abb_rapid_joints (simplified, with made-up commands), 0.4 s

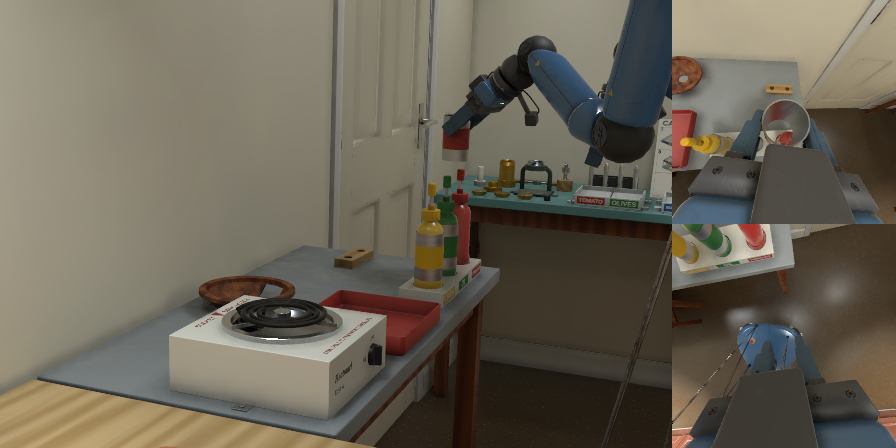R joints -16 -22 142 0 -104 0, 321 -147 267, 25 7 -96, 27 -96 0, 32. L joints -35 9 110 -27 -80 33, 561 2 324, 73 4 -68, 5 -100 0, 57. Torso joints 845. Base. Camera -388 1711 521, 58 -79 -21, -80 -60 2
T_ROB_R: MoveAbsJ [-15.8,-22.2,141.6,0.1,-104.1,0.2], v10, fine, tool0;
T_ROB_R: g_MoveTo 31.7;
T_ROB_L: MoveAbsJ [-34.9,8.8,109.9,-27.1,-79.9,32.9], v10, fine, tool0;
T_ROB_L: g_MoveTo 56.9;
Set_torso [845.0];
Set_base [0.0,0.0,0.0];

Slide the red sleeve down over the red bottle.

T_ROB_R: MoveAbsJ [-15.9,-22.2,141.6,0.1,-104.1,0.3], v10, fine, tool0;
T_ROB_L: MoveAbsJ [-37.7,10.6,105.2,-26.7,-76.7,33.5], v150, fine, tool0;
T_ROB_L: g_MoveTo 47.1;
Set_base [0.1,0.0,0.0];
